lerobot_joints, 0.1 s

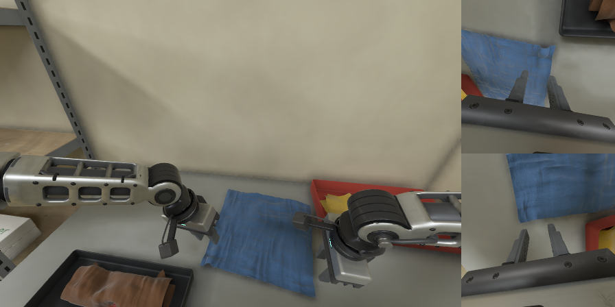R joints 88 67 -108 134 -115 72 -3, 343 -232 83, 20 2 -98, 95 -26 19, 35. L joints 92 27 -110 102 85 -51 48, 440 18 83, 13 -32 -94, 48 85 -22, 34. Torso joints 416. Base. Head -6 32. Camera 129 -9 512, 85 -9 -52, -10 -100 0
{"right_j1.pos": 88.2, "right_j2.pos": 66.9, "right_j3.pos": -108.0, "right_j4.pos": 134.2, "right_j5.pos": -115.4, "right_j6.pos": 71.9, "right_j7.pos": -3.0, "right_grip.pos": 32, "left_j1.pos": 92.3, "left_j2.pos": 27.1, "left_j3.pos": -110.2, "left_j4.pos": 102.0, "left_j5.pos": 85.1, "left_j6.pos": -51.0, "left_j7.pos": 48.2, "left_grip.pos": 31, "t1.pos": 416.5, "forward.pos": 0.0, "left.pos": 0.0, "turn_left.pos": 0.0, "pan.pos": -5.7, "tilt.pos": 31.6}

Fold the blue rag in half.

{"right_j1.pos": 90.6, "right_j2.pos": 65.9, "right_j3.pos": -108.9, "right_j4.pos": 131.3, "right_j5.pos": -111.9, "right_j6.pos": 71.4, "right_j7.pos": -5.5, "right_grip.pos": 32, "left_j1.pos": 93.9, "left_j2.pos": 24.0, "left_j3.pos": -111.3, "left_j4.pos": 98.9, "left_j5.pos": 87.0, "left_j6.pos": -51.9, "left_j7.pos": 40.5, "left_grip.pos": 31, "t1.pos": 416.4, "forward.pos": 0.0, "left.pos": 0.0, "turn_left.pos": 0.0, "pan.pos": -5.7, "tilt.pos": 31.6}
